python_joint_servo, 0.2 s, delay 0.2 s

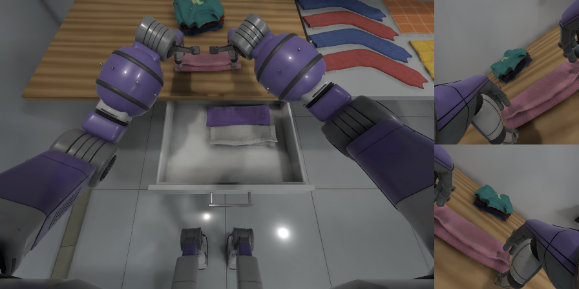R joints 77 17 -54 77 12 -63 48, 672 -52 830, 20 1 -98, 98 4 20, 45, tips 15 17 124, 21 77 126, 4 76 126, -13 77 122. L joints 64 15 -31 84 5 -67 33, 664 125 832, 20 1 -98, -98 -5 -20, 44, tips 15 -17 124, 21 -76 126, 4 -77 125, -13 -77 122. Torso joints 406. Base. Head 0 66. Camera 155 0 1262, 41 0 -91, 0 -100 0
right.servo_j([1.344, 0.291, -0.945, 1.350, 0.218, -1.100, 0.843])
right.gripper.move(0.045)
right.move_thumb(0.015, 0.017, 0.124)
right.move_index(0.021, 0.077, 0.126)
right.move_middle(0.004, 0.076, 0.126)
right.move_ring(-0.013, 0.077, 0.122)
left.servo_j([1.122, 0.262, -0.544, 1.466, 0.084, -1.167, 0.584])
left.gripper.move(0.044)
left.move_thumb(0.015, -0.017, 0.124)
left.move_index(0.021, -0.076, 0.126)
left.move_middle(0.004, -0.077, 0.125)
left.move_ring(-0.013, -0.077, 0.122)
torso.move(0.406)
base.move(0.000, 0.000, 0.000)
head.move(0.001, 1.150)

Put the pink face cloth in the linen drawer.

right.servo_j([1.394, 0.224, -0.942, 1.152, 0.254, -0.998, 0.783])
right.move_thumb(0.015, 0.017, 0.125)
right.move_index(0.021, 0.076, 0.126)
right.move_middle(0.004, 0.077, 0.126)
right.move_ring(-0.013, 0.078, 0.122)
left.servo_j([1.187, 0.223, -0.546, 1.291, 0.098, -1.079, 0.556])
left.gripper.move(0.046)
left.move_thumb(0.015, -0.016, 0.124)
left.move_index(0.021, -0.077, 0.126)
left.move_middle(0.004, -0.076, 0.125)
left.move_ring(-0.013, -0.078, 0.122)
